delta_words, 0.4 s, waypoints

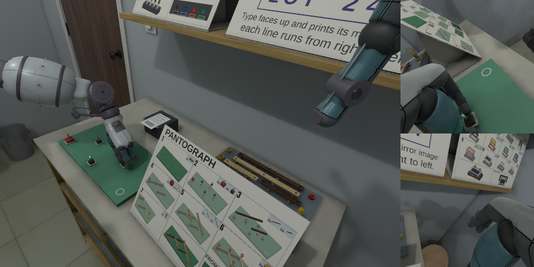R 192 87 174, 0 100 -1, 100 0 7, 119, tips 21 -14 152, 30 130 154, 6 130 155. L -254 570 602, 1 100 -1, -74 1 67, 16, tips 22 -32 154, 23 -84 155, 9 -54 90. Base. Camera 609, 3 58 81, 100 -6 0

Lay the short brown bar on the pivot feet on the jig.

R right 0t500500500 L right 48 up 57 away 28 ccw 17 close 1t500500500i500500500m500500502 B500500500
